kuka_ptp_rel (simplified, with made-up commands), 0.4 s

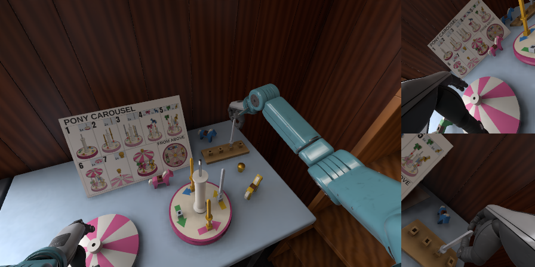R joints 48 34 -20 71 34 -64 9, 642 -384 162, 7 -1 -100, 100 -5 7, 9, tips 18 30 106, 18 64 108, 6 43 74. L joints -1 9 -19 136 -7 -92 19, 374 168 122, 0 0 -100, -100 0 0, 96, tips 15 12 123, 21 -106 124, 4 -106 125. Torso joints 334. Base. Head -22 41. Camera 137 -31 638, 70 -28 -66, -37 -93 0

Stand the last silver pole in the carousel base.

R: GRIP(2.6)
R: SET_thumb({thumb_x 0.0, thumb_y 1.9, thumb_z 0.1})
R: SET_index({index_x 0.9, index_y -5.9, index_z 0.2})
